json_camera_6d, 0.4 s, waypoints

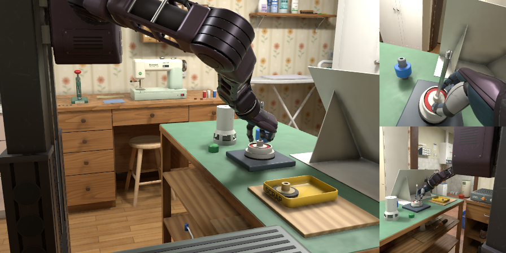R 197 33 1002, -3 75 66, 100 0 4, 22, tips 12 15 104, 13 64 105, 5 36 62, -8 33 55, -18 33 48. Base. Camera 334, 0 -97 -23
{"arm": {"position": [0.197, 0.033, 1.002], "rotation": [-0.033, -0.664, 0.747, 0.999, -0.001, 0.044], "gripper": 0.022, "thumb": [0.012, 0.015, 0.104], "index": [0.013, 0.064, 0.105], "middle": [0.005, 0.036, 0.062], "ring": [-0.008, 0.033, 0.055], "little": [-0.018, 0.033, 0.048]}, "base": [0.000, 0.000, 0.000]}

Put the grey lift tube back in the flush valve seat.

{"arm": {"position": [0.203, -0.039, 0.966], "rotation": [-0.112, -0.624, 0.774, 0.992, -0.022, 0.126], "gripper": 0.023, "thumb": [0.013, 0.015, 0.104], "index": [0.013, 0.065, 0.105], "middle": [0.005, 0.036, 0.062], "ring": [-0.008, 0.034, 0.055], "little": [-0.018, 0.033, 0.050]}, "base": [0.000, 0.000, 0.000]}
